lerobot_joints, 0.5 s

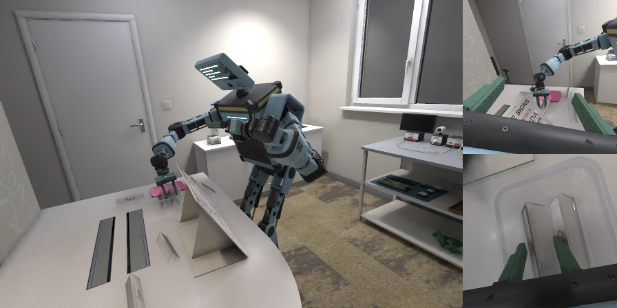R joints 98 34 -97 78 -77 53 -38, 555 -128 31, -1 46 -89, 96 -24 -13, 44. L joints 56 48 4 105 -50 80 -67, 459 275 423, 13 -99 -7, -92 -9 -39, 110. Torso joints 425. Base. Camera 969 984 580, -58 -76 -29, -78 62 -8
{"right_j1.pos": 98.0, "right_j2.pos": 33.9, "right_j3.pos": -97.5, "right_j4.pos": 78.1, "right_j5.pos": -77.2, "right_j6.pos": 53.1, "right_j7.pos": -38.4, "right_grip.pos": 40, "left_j1.pos": 56.0, "left_j2.pos": 48.1, "left_j3.pos": 4.4, "left_j4.pos": 104.6, "left_j5.pos": -50.3, "left_j6.pos": 79.7, "left_j7.pos": -66.9, "left_grip.pos": 100, "t1.pos": 425.3, "forward.pos": 0.0, "left.pos": 0.0, "turn_left.pos": 0.0}

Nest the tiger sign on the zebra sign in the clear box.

{"right_j1.pos": 105.3, "right_j2.pos": 37.9, "right_j3.pos": -97.3, "right_j4.pos": 85.6, "right_j5.pos": -75.3, "right_j6.pos": 57.5, "right_j7.pos": -33.5, "right_grip.pos": 41, "left_j1.pos": 56.0, "left_j2.pos": 48.1, "left_j3.pos": 4.4, "left_j4.pos": 104.6, "left_j5.pos": -50.3, "left_j6.pos": 79.6, "left_j7.pos": -66.8, "left_grip.pos": 100, "t1.pos": 425.3, "forward.pos": -0.1, "left.pos": 0.1, "turn_left.pos": 0.0}
